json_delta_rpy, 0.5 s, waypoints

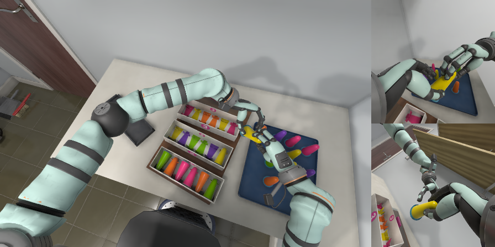R 463 -159 260, 60 45 -66, 50 43 75, 17, tips 13 24 104, 18 54 105, 4 54 105. L 495 -139 252, -55 -39 -73, -57 82 -1, 38, tips 13 -14 104, 17 -65 105, 3 -65 105. Base. Camera 237 -29 760, 39 17 -91, 31 -95 -5

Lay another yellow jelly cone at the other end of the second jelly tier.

{"right": {"position": {"x": 0.6, "y": 0.1, "z": -1.5}, "rotation": {"roll": 0.0, "pitch": -0.3, "yaw": -0.3}, "grip": 0.03, "thumb": {"thumb_x": 1.3, "thumb_y": 11.4, "thumb_z": -2.8}, "index": {"index_x": -0.4, "index_y": -6.4, "index_z": -1.0}, "middle": {"middle_x": 0.2, "middle_y": -3.9, "middle_z": -1.3}}, "left": {"position": {"x": -5.2, "y": -3.2, "z": -3.8}, "rotation": {"roll": 0.0, "pitch": 0.4, "yaw": 0.0}, "thumb": {"thumb_x": 0.6, "thumb_y": 0.0, "thumb_z": 0.0}, "index": {"index_x": 0.8, "index_y": -0.2, "index_z": -0.8}, "middle": {"middle_x": 0.1, "middle_y": 0.0, "middle_z": -0.2}}, "base": {"forward": 0.1, "left": -0.1, "turn_left": 0.0}}
